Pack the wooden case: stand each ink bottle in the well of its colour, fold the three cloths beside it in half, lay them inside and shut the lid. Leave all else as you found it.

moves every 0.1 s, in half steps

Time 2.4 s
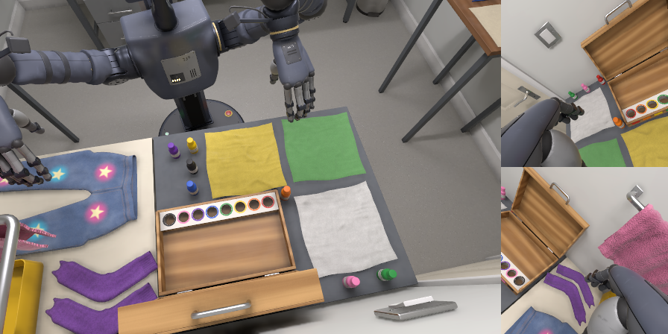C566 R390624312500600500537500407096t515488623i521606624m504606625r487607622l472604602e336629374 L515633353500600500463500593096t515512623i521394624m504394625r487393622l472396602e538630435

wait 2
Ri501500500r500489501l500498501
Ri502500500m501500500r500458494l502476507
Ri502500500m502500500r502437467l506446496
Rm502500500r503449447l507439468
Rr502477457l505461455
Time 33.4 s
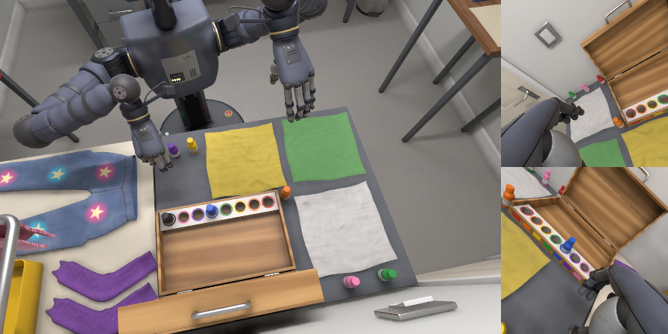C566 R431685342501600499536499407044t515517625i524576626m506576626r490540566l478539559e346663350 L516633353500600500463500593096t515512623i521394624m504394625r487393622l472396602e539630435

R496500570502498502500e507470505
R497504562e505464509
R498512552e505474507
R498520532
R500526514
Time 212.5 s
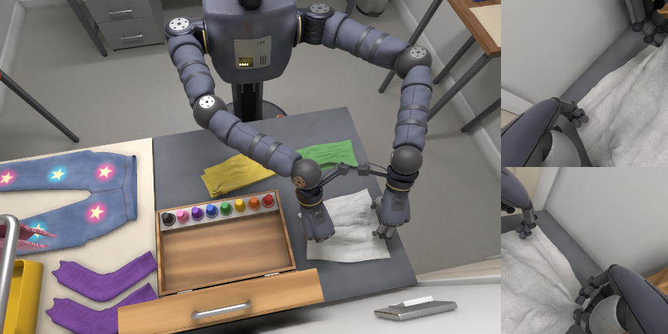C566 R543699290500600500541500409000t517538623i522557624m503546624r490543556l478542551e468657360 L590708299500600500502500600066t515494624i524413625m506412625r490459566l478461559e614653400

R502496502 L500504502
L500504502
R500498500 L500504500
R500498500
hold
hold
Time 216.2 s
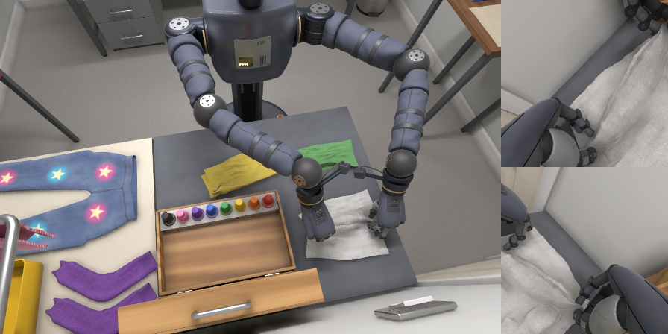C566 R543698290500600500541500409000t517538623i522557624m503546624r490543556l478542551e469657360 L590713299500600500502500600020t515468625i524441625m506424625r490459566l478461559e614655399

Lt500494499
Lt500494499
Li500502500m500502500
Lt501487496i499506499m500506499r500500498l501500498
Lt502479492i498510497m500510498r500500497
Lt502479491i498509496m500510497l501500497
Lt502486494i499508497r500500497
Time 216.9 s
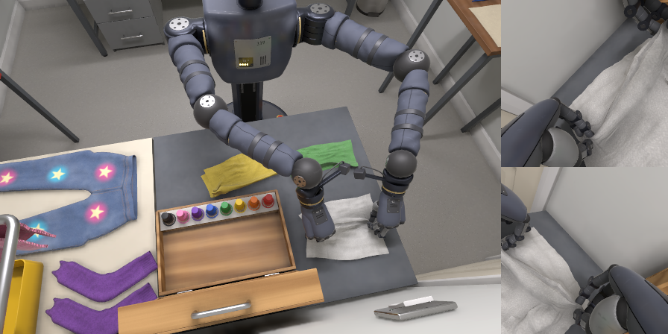C566 R543698290500600500541500409000t517538622i522557624m503546624r490543556l478542551e469657360 L590713299500600500502500600002t515455621i523444625m506433623r491459563l479461557e613656399

Lr500500497l501500498
Ll500500498
Lt502488495i498509497r499500497l500500498
Lm500501500l500500498
L498500500r500499497l500499498
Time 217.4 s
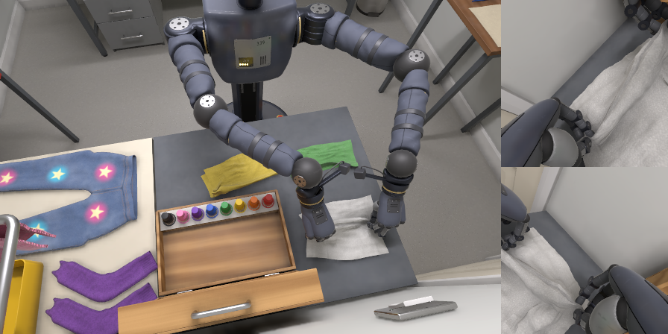C566 R543698290500600500541500409000t517538622i522557624m503546624r490543556l478542551e469656360 L590713299500600500502500600000t514453621i524444625m506436622r490460559l479461554e614656399

Li497510496m500502500l500499498
Lt503489495r500499498
Ll500499499
L500500500i498511496r499499499l500499499
hold
Lr500499499l500499499
Lt504488495r500499499
Lt504485494i498512496m499503500
L500498500t504485493i498513495m499503499
Lt504484493m500504499
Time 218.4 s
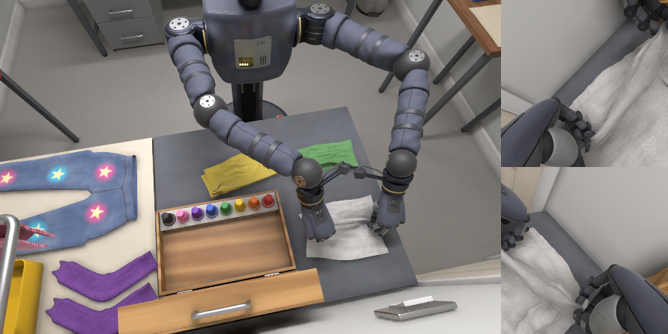C566 R543698290500600500541500409000t517538622i522557624m503546624r490543556l478542551e469656360 L590713299500600500502500600000t514451621i524445625m506438623r490457556l478458551e614655399

Lt504484493i496514495
L500498500i496513495
L500496500i496514495m500505499
L500496500t505484492
L500496500i496515494m500506498
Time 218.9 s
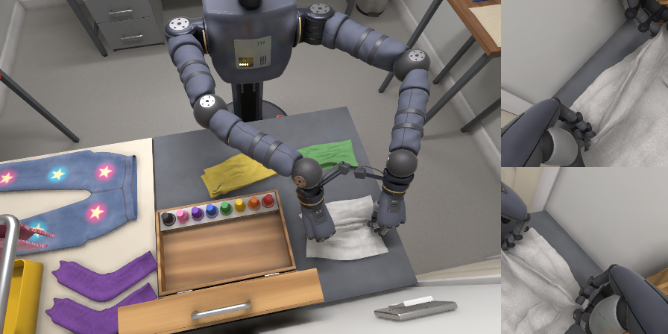C566 R543698290500600500541500409000t517538622i522557624m503546624r490543556l478542551e469656360 L590712299500600500502500600000t513451621i524445626m506438623r490457556l478458551e614655399

L500494500t505483492
L500492500
L500490500
L500488500
L502486500
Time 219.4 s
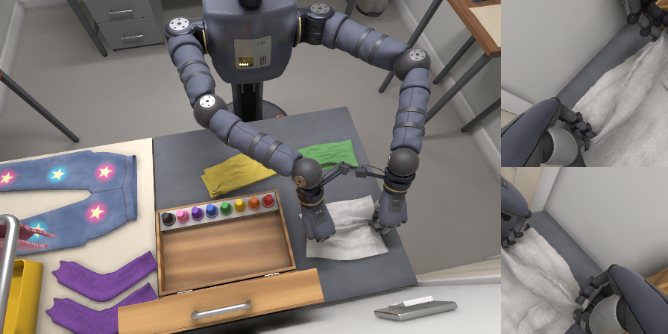C566 R543698290500600500541500409000t517538622i522557624m503546624r490543556l478542551e469656360 L590710299500600500502500600000t513451621i524445626m506438623r490457556l478458551e614655399

L502482500
L502484500
hold
L500498502
hold
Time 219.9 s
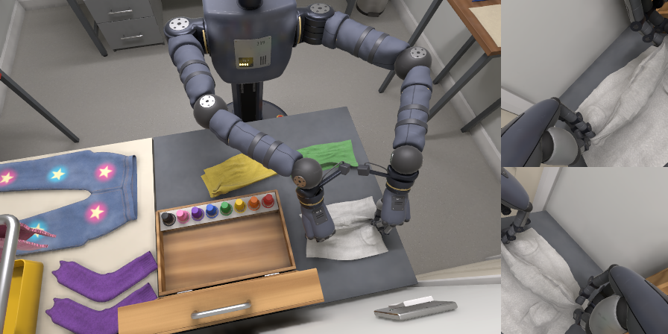C566 R543698290500600500541500409000t517538622i522557624m503546624r490543556l478542551e469656360 L590707299500600500502500600000t513451621i524445626m506438623r490457556l478458551e614654400

hold
R500496502 L500496500
R500492502 L500492500
R498488502 L500484502
R498484504 L500478504500502500500
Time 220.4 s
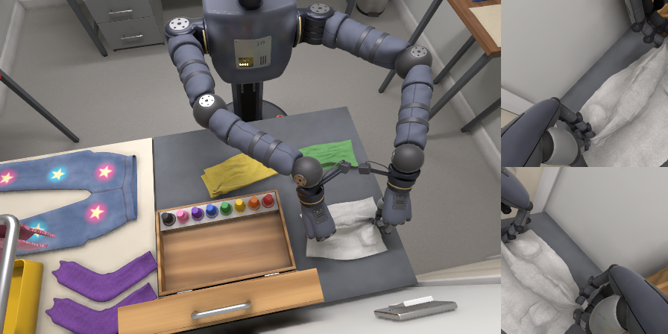C566 R543696290500600500541500409000t517538622i522557624m503546624r490543556l478542551e468656360 L590705299500600500503500600000t513451621i524445626m506438623r490457556l478458551e614653400

R499480506 L500474504
R499476508 L500470504e500480504
R497476510 L499468506500502500500
R495478511 L497468508
R496478514502498500500 L497470510502502500500
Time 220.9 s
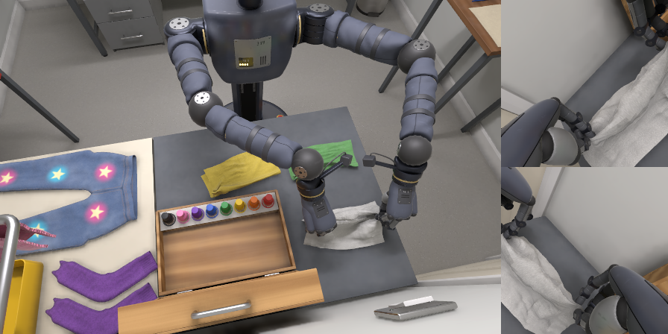C566 R542691292500600500541500409000t517538622i522557624m503546624r490543556l478542551e466653360 L590698300500600500504500600000t513451621i524445626m506438623r490457556l478458551e614649401

R498478516504498502500 L499470510
R496480516 L499470512
R496482518502500500500 L499470512502500500500
R494484517502500500500 L498472514504502500500
R496486518502500500500 L496472516
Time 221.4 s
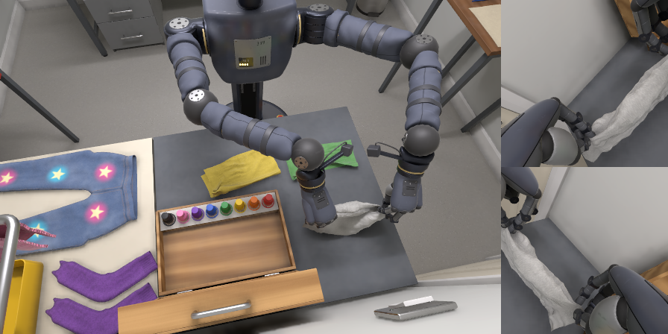C566 R541686297499600502542503409000t517538622i522557624m503546624r490543556l478542551e464650359 L590690304500600502505498600000t513451621i524445626m506438623r490457556l478458551e615646403

R498488520504500502500 L496476520502500498500
R495490524 L497480522504500498500
R495492524502500500500e480488498 L495484524
R493496523502500500500 L493486525
R495496526504500500500 L495488528504500500500
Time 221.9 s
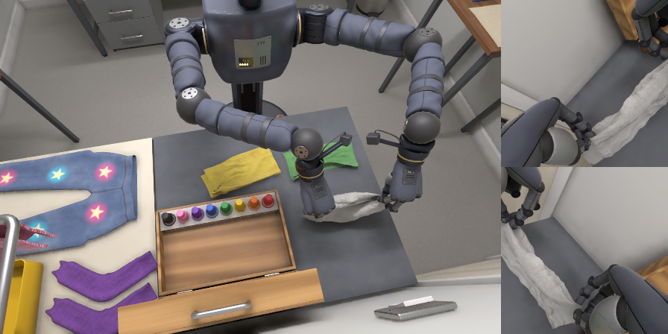C566 R540684303498600505542505409000t517538622i522557624m503546624r490543556l478542551e460648359 L588684310501600504506496600000t513451621i524445626m506438623r490457556l478458551e617644407

R495496526 L495490528
R497496524502500502500 L494494530504500500500
R495496522502500502500 L494496530
R495496522 L495496528504500500500i496515494e508492517
R496496520504500500500 L495496524
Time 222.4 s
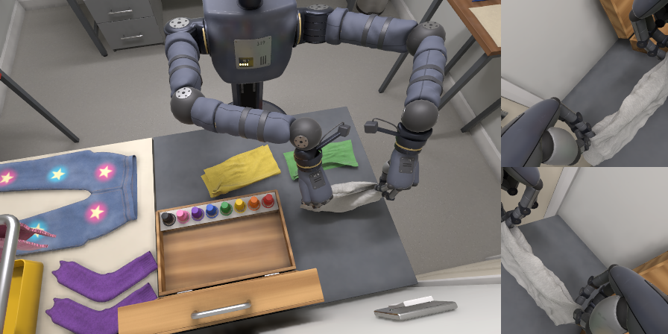C566 R539683310497600506542507409000t517538622i522557624m503546624r490543556l478542551e456647358 L587683318500600508505492600000t513451621i523445626m506438623r490457556l478458551e620643412

R496498516 L496496520t505482492
R499498512 L496496516i497516494
R499500510 L497496510502500500500
R497498506 L499498506t505482491m499507497
R498500502 Li497517493
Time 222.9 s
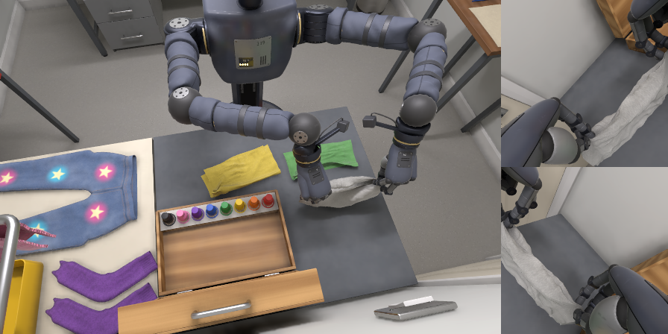C566 R538682312497600508542508409000t517538622i522557624m503546624r490543556l478542551e455647358 L586682321500600509506491599000t512450622i523445627m506438624r490457556l478458551e621643414

L500500502
hold
hold
hold
hold
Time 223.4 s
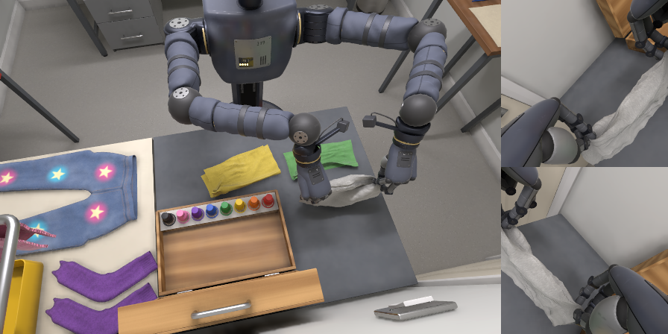C566 R539682312497600508542509410000t517538622i522557624m503546624r490543556l478542551e455647358 L586682321500600509506491599000t512450622i525447626m505438623r490457556l478458551e621643414

hold
hold
hold
hold
hold
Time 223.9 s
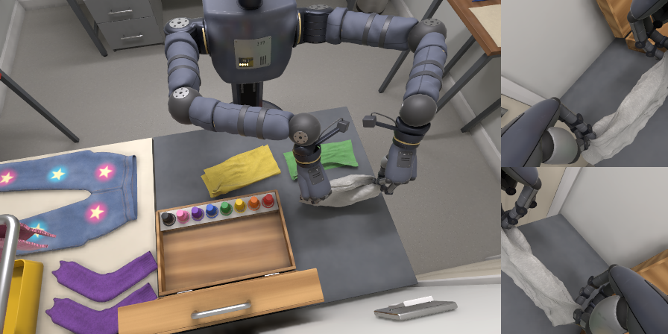C566 R539682312497600508542509410000t517538622i522557624m503546624r490543556l478542551e455647358 L587682321500600509506491599000t512450622i525447626m505438623r490457556l478458551e621643414

hold
hold
hold
R500504500 L500504498
R500508496 L500508496
R501512492 L501512492
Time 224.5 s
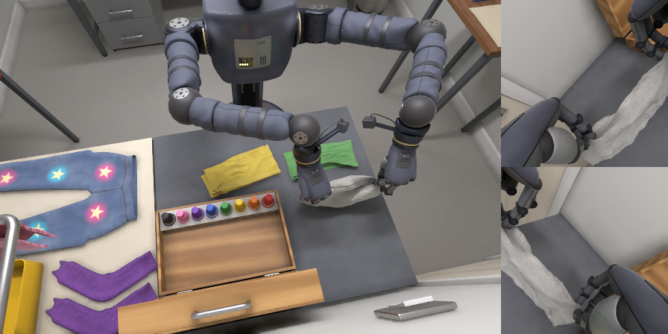C566 R539683312497600508542509410000t517538622i522557624m503546624r490543556l478542551e455647358 L587683321500600509506491599000t512450622i525447626m505438623r490457556l478458551e621643414

R502512486498500500500 L501514488498500500500
R502510480 L504512482496500500500
R505508478496500500500 L505508478496500500500
R505508478496500498500 L505506476496500500500
R505510478496500498500 L503508476496500500500
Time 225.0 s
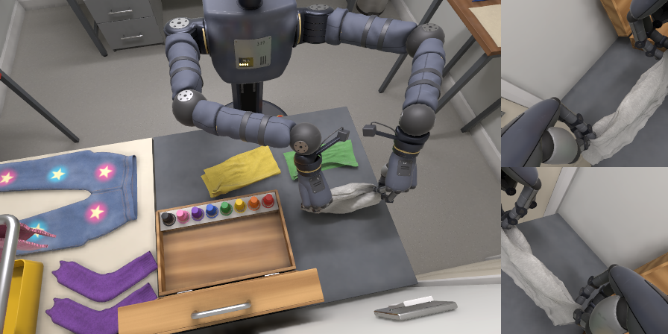C566 R540686307497600506542506409000t517538622i522557624m503546624r490543556l478542551e457649358 L588686316500600506506494600000t512450622i525447626m505438623r490457556l478458551e620644411

R503508476496500498500 L503508476496500500500
R503508476496500498500 L505508476496500500500
R505510476496500498500 L505510478494500501500
R505512478496500500500 L505512478
R504512480496500500500 L505512478496500500500e493498491
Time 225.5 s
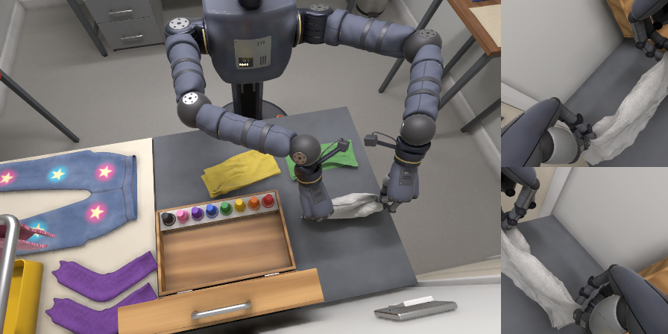C566 R541689300499600502542503409000t517538622i522557624m503546624r490543556l478542551e460652358 L589689310500600503506497600000t512450622i525447626m505438623r490457556l478458551e618646408

R503512478496500498500 L505510478496500500500
R501512478494500497500 L502510480496500500500
R502512480 L502514480496500500500
R504514480496502498500 L505514478494500499500
R504516480496500498500 L506516481
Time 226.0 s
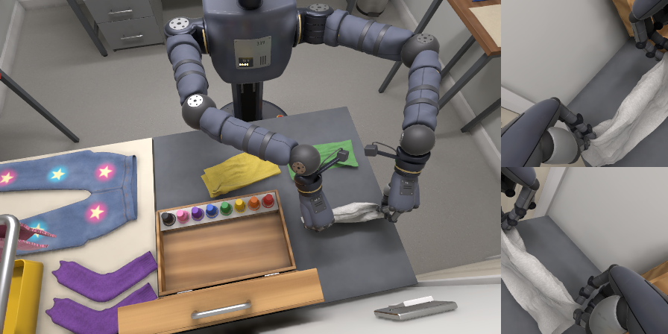C566 R542692295501600499542499409000t517538622i522557624m503546624r490543556l478542551e462654358 L590693303500600499506501600000t512450622i525447626m505438623r490457556l478458551e616647405

R504516480496500500500 L504516480496500502500
R502516480496500500500 L502516480496500502500
R502516482496500498500 L502516482496500500500
R504516482496500498500 L504516482496500500500
R504518482496500498500e514504502 L502518484496500500500
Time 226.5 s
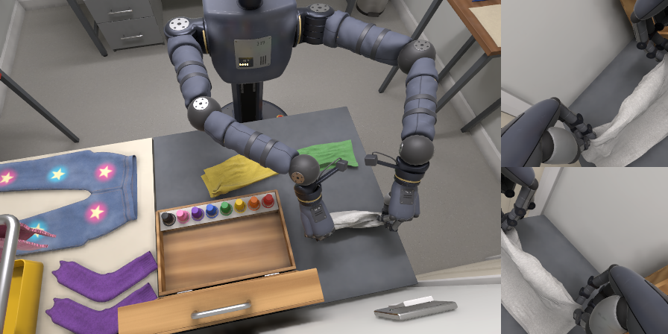C566 R543697289502600496542495409000t517538622i522557624m503546624r490543556l478542551e465657359 L591697298500600495506505600000t512450622i525447626m505438623r490457556l478458551e615650402

R504518484496500498500 L502518484496500500500
R502518484496500498500 L504518484494500501500
R502520484496500500500 L504520484
R502520484496500500500 L504520484496500500500
R504520486496500498500 L502520486496500500500
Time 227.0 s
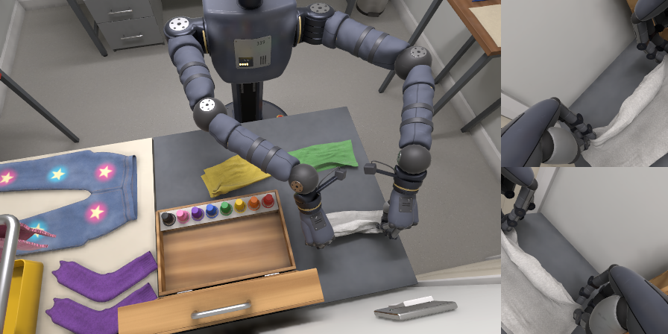C566 R544702285503600493542492409000t517538622i522557624m503546624r490543556l478542551e468660360 L592702294499600492506508600000t512450622i525447626m505438623r490457556l478458551e613653399

R501522488496500498500 L501522488496500500500
R501520488494500497500 L501520488494500499500
R501520488 L501520488
R501520490496500498500 L503520490496500502500
R503518492 L501518492496500502500
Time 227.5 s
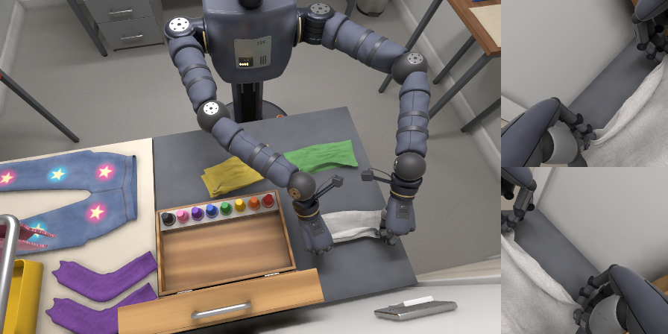C566 R544708281505599489542488410000t517539622i523557624m503546624r490543556l478542551e470664361 L592708290499599488506512599000t512450622i525447626m505438623r490457556l478458551e612657398

R501516492496500500500 L503516494
R500510496 L501510494498500500500
R498506498 L500506498
hold
R500502500 L500500500
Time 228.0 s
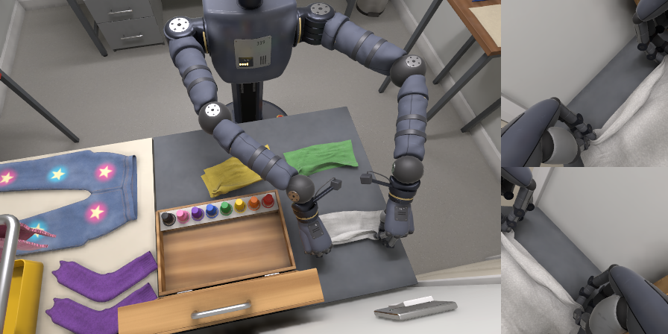C566 R544711280506599487542486410000t517539622i523557624m503546624r490543556l478542551e470665361 L593711289499599486506514599000t512450622i525447626m505438623r490457556l478458551e612658397

hold
hold
Li496514494
L500498498t505490495i497508496m500504498r500500501l500501501
Lt503511501i500489501m501495501r500501504l501503503
L500498498t503524503i499482501m501488502r500502508l501502507
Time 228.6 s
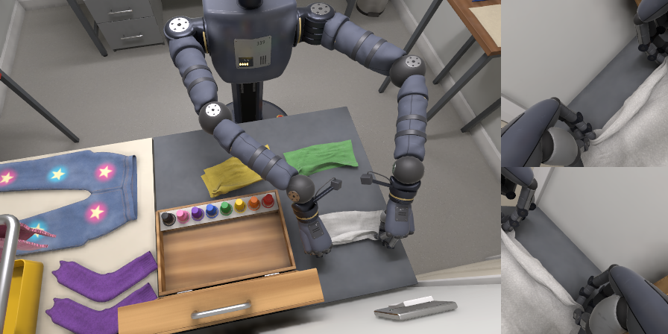C566 R545711280506599487542486410000t518539622i523557624m503546624r490543556l478542551e471665361 L593711289499599486506514599000t513453621i525443626m506435624r490458558l478460553e612658397

L500496496502500500500t504532503i499477500m501487502r500501505l501502507
L501492494504500500500t501526502i499484499
L501488494504500498500t500513500r500500502
L501486494504500498500i500498500m500499500l500500501
L507484493506500499500r500500502
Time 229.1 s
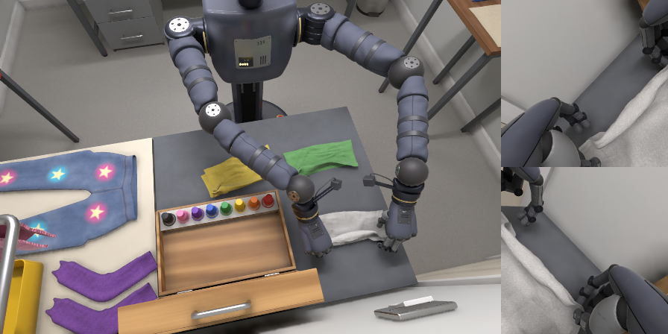C566 R545711280506599487542486410000t518539622i523557624m503546624r490543556l478542551e471665361 L593708287500599490506510599044t515483624i524424626m507424625r490459564l479461559e610658395

L509482491508500499500r500500502
L507482489510500499500
L507484491510500499500r500501501
L505490493508500499500
L505494495508500499500
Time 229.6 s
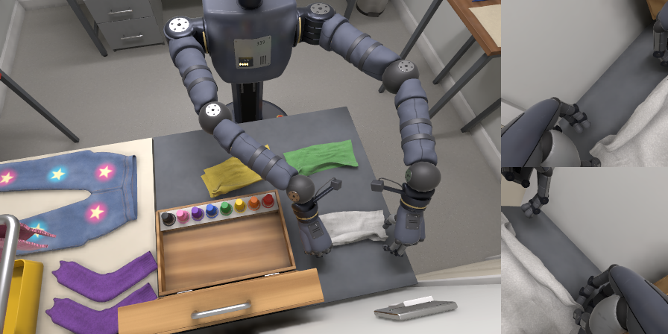C566 R545711280506599487542486410000t518539622i523557624m503546624r490543556l478542551e471665361 L595704285500600498506502600044t515483624i524424626m507424625r490460566l478461559e604656390

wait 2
L500500500
hold
L498500498t500496500i500505500m500505500
L491502491502502500500t500495500i500506500
L484504482504504500500i500506500m500505500
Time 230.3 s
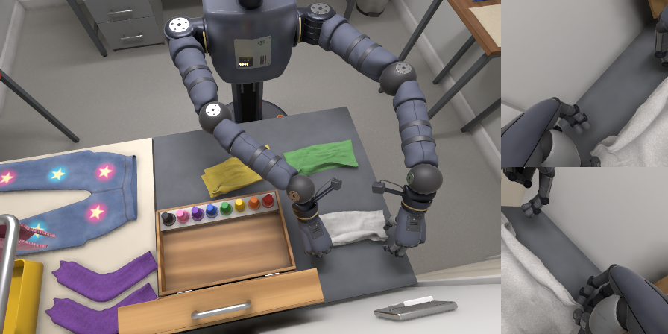C566 R545711280506599487542486410000t518539622i523557624m503546624r490543556l478542551e471665361 L595704285500600500506500600040t515481624i524427626m507426626r490460566l478461559e601656387

L480506480504504500500t500496500i500504500m500504500
L484510482504504498500t500496500m500503500
L489516489t500501500m500501500
L493518493t500495499i500503499m500503499r500500499
L498518498t500498500i500500499m500501500r500499500
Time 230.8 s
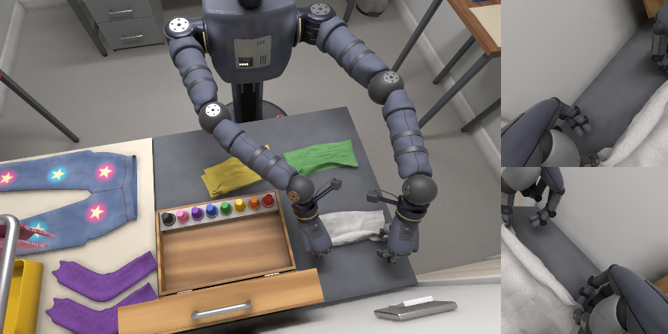C566 R545711280506599487542486410000t518539622i523557624m503546624r490543556l478542551e471665361 L591708280501600504509496599030t515477624i524432626m506431625r490460566l478461559e593659382

L500518502i500499500r500500501
L500518504r500500501
L502516504
L504512502
L504510500
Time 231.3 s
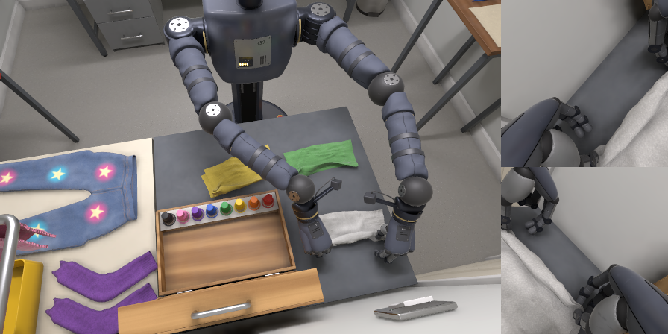C566 R545711280506599487542486410000t518539622i523557624m503546624r490543556l478542551e471665361 L591712281501600503509497600028t516474624i524431626m507432625r490460566l478461559e594661383

hold
Lt499500500
hold
hold
L500500502t500496500i500506500m500505500
L501500506e509492505
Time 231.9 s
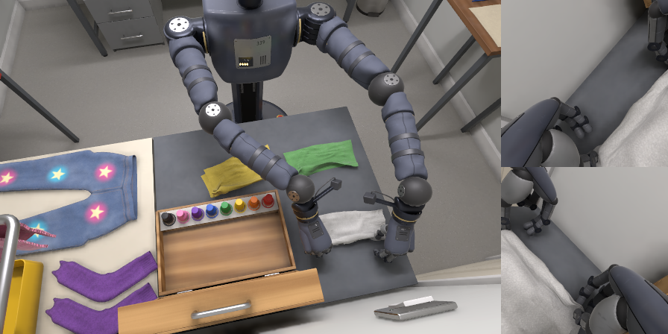C566 R545711280506599487542486410000t518539622i523557624m503546624r490543556l478542551e471665361 L591712281501600503509496600024t515473624i524434626m507434626r490460566l478461559e594661383

L501502508t500496500i500506500m500505500e515492512
L499502508498500502500t500496500i500506500m500506500e517494510
L499500506i500506500m500505500e515500510
L501500506498500500500t500497501i500506500m500506500e515498512
L501502506498500500500t500497501i500506500m500506500
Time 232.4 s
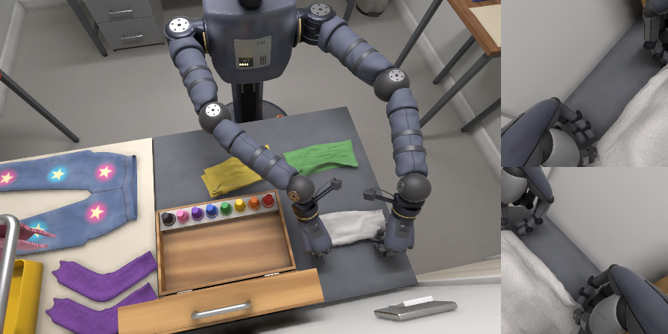C566 R545711280506599487542486410000t518539622i523557624m503546624r490543556l478542551e471665361 L592712283501600502509498600008t515466624i524443626m507443626r490460566l478461559e598660385

L501502506498500502500t500496500i500506499m500506499
R500500500 L502502504498500502500t500495500i500507500m500506500
L500502502498500500500t500495500i500506499m500505500
L500502500498500500500i500505499m500505500
L500502500t500494500m500505500
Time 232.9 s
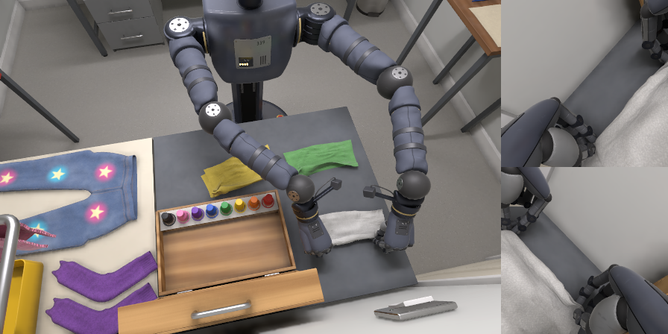C566 R545711280506599487542486410000t518539622i523557624m503546624r490543556l478542551e471665361 L592712284500600500509500600000t515462625i525450625m507450626r490460566l478461559e601659387

Lt500493499i499503499
Lt500492499
Lt500493498i499500500m499503498
Lt501486495i498504498m499506496r500500498l501499499
Lt502479491i497508497m498510494r500500497l501500497
Lt503477490i497510496m498511494l501500497
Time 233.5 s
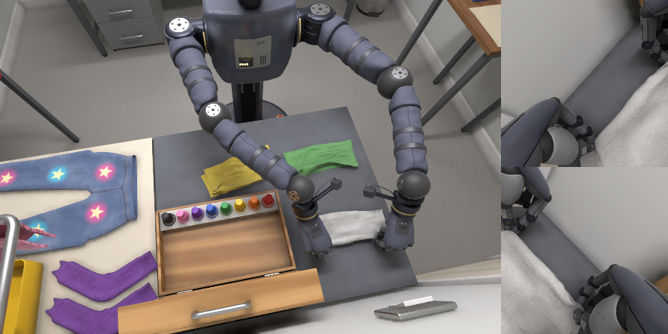C566 R545711280506599487542486410000t518539622i523557624m503546624r490543556l478542551e471665361 L592712284500600500509500600000t516457625i524451625m508453625r490460564l479461557e601659387

Lr500500497l501500497
Lm497510494
L500496500500498500500t500484493i497505498m498506496l500500499
L500490500500494500500t499504499i500492501m500490500r500500501l500500501
L500482500500494500500t499523500i500474501m500471501r500500502l500500503
L502478502t499528501i500471501m501470501l500500503
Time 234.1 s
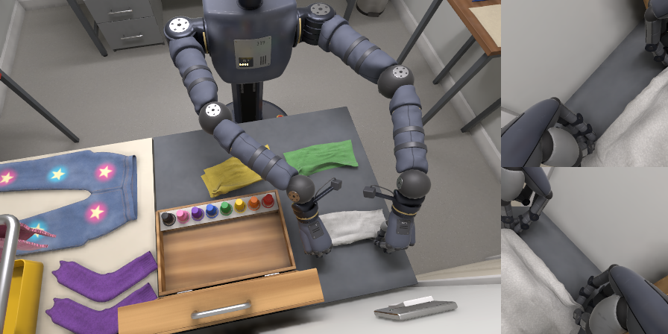C566 R545711280506599487542486410000t518539622i523557624m503546624r490543556l478542551e471665361 L592710284500600500506500600003t516462624i525443626m507443625r490460563l479461556e601658387

L504480502t499525500i500478499m499478500r500500502l500500503
L505484505i499490499m499489499r500500502
L505488507
L505490507t500502500
L505494507
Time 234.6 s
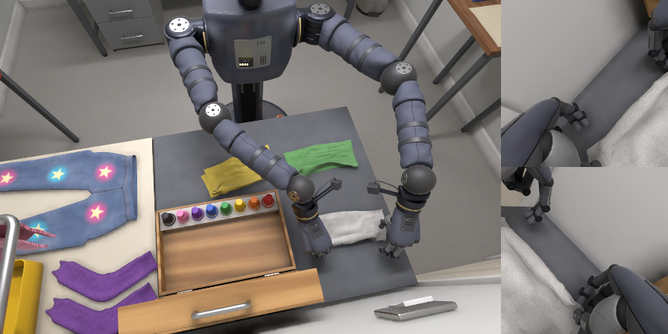C566 R545711280506599487542486410000t518539622i523557624m503546624r490543556l478542551e471665361 L593706285500600500506500600052t515487624i524420626m507419625r490460566l479461559e603656389

L503498508
L501502508
L501502506
L500502504
L500504502
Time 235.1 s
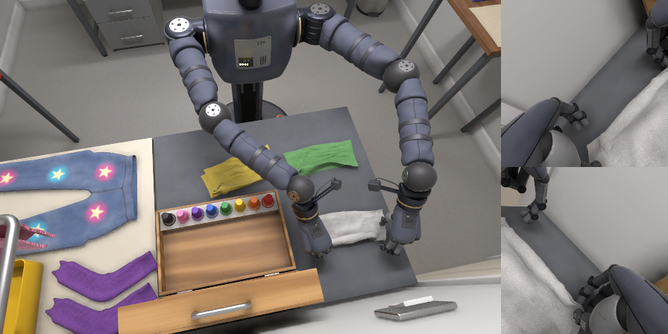C566 R545711280506599487542486410000t518539622i523557624m503546624r490543556l478542551e471665361 L594707287500600500506500600052t515487624i524420626m507419625r490460566l479461559e604656390

L500506502
L500508502
L500506500
hold
hold
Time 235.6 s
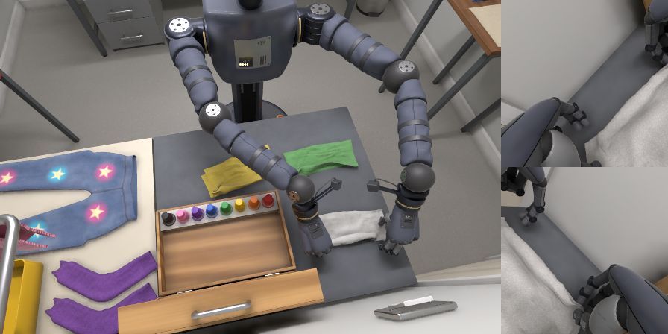C566 R545711280506599487542486410000t518539622i523557624m503546624r490543556l478542551e471665361 L594708287500600500506500600052t515487624i524420626m507419625r490460566l479461559e605657390

hold
L498510500
L496518500
L496520500
L496516500
L498512502
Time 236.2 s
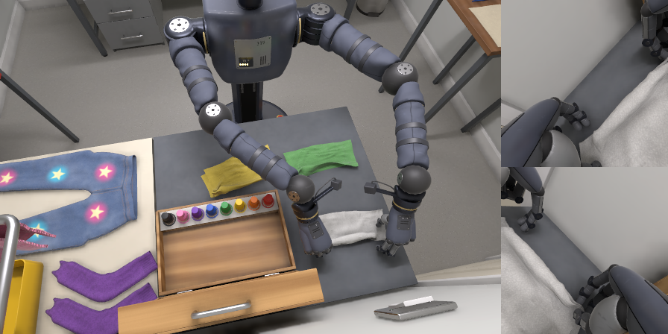C566 R545711280506599487542486410000t518539622i523557624m503546624r490543556l478542551e471665361 L593712287500600500506500600052t515487624i524420626m507419625r490460566l479461559e604659390

L500508500
hold
hold
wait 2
Lt500495500i500505500m500504500
Lt500494500m500505500
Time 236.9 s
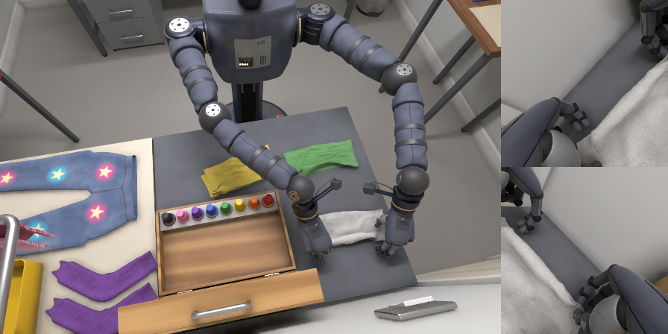C566 R545711280506599487542486410000t518539622i523557624m503546624r490543556l478542551e471665361 L593713287500600500506500600051t515487624i524421626m507420625r490460566l479461559e604659390

Li500506500m500505500
Lt500495500i500506500m500505500
Lt500496500i500506500m500505500
Lt500496500i500507500m500505500
Lt500495500i500507500m500505500
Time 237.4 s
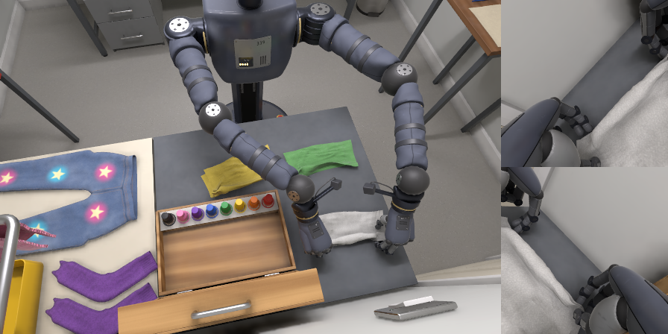C566 R545711280506599487542486410000t518539622i523557624m503546624r490543556l478542551e471665361 L593713287500600500506500600036t515482625i524432626m507429625r490460566l479461559e604659390

Lt500495500i500507500m500505500
Lt500494500i500507500m500505500
Lt500494500i500507500m500505500
Lt500494500i500507500m500505500
Lt500493499i500507499m500505500
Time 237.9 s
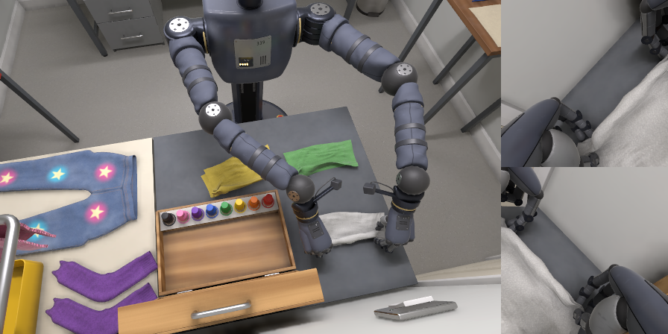C566 R545711280506599487542486410000t518539622i523557624m503546624r490543556l478542551e471665361 L593713287500600500506500600021t515476625i524443626m507437625r490460566l479461559e604659390

Lt500493499i500507499m500505500
Lt500493500i499507500m500505500
Li499505500m500505500
Lt500494500i499505499m500505500
Lt500492500i500505499m500505500
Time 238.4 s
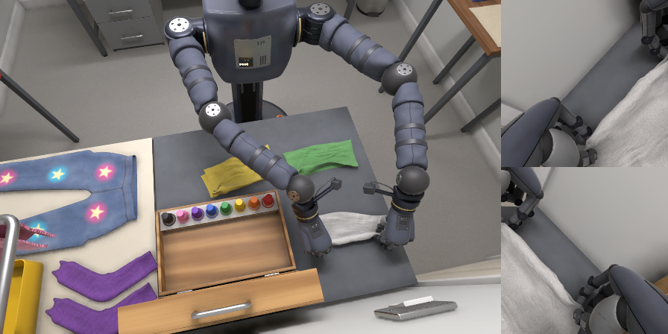C566 R545711280506599487542486410000t518539622i523557624m503546624r490543556l478542551e471665361 L593713287500600500506500600008t515470625i524450626m507444626r490460566l479461559e604659390

L500502500t500492499m500506500
Lt501496499m500506500
Lm500506500
Lt501491498i499503499m499503498
Lt502482495i498506498m499505496r500499498l500500498
Lt503474492i496509496m499509494r500500497
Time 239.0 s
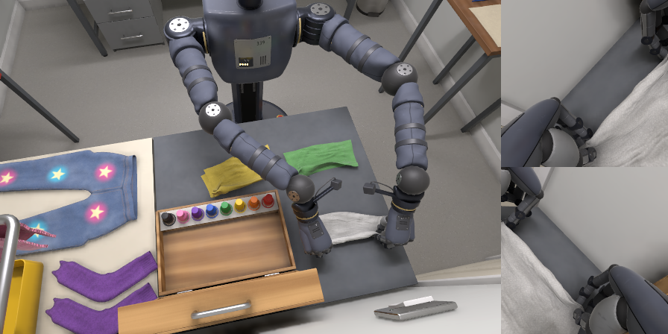C566 R545711280506599487542486410000t518539622i523557624m503546624r490543556l478542551e471665361 L593713287500600500506500600001t514468625i524453625m506449626r490460566l479461559e604659390

Lt503474491i496510496m499510494l501500497
Lt503474490r500500497
Li496511495m498511494r500500497l501499497
hold
Lr500500497l500500498
